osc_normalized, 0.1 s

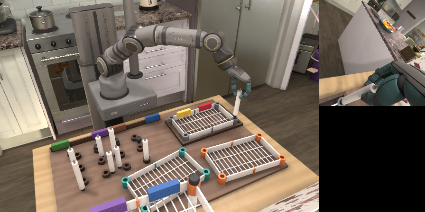R 575 337 152, 1 0 -100, 84 55 1, 9, tips 13 28 104, 20 51 105, 5 49 105. Base. Camera 1175 -249 663, -75 33 -57, 43 90 -3

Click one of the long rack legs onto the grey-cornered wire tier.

[-0.001, -0.001, -0.006, 0.008, -0.014, 0.001, 1.00, 0.000, 0.000, 0.000, 0.000, 0.000, 0.000, 0.000, 0.000, 0.000, 0.000, 0.000, 0.000]
